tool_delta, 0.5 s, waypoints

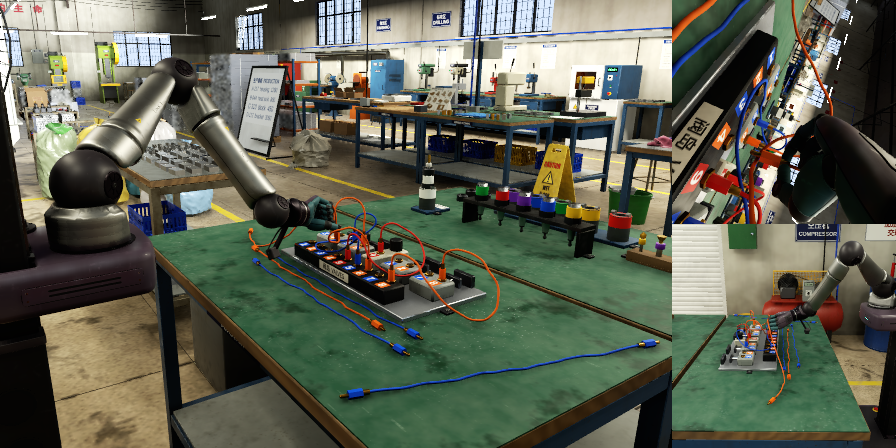R 13 385 1333, 91 33 25, -26 0 96, 0, tips 18 38 105, 19 54 108, 7 45 63, -10 43 56, -22 42 51. Base. Camera 510, 0 27 96, 100 0 0

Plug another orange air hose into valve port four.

R468501488500498500500t504523483i506476481m500499500r500500500l501499501 B500500500
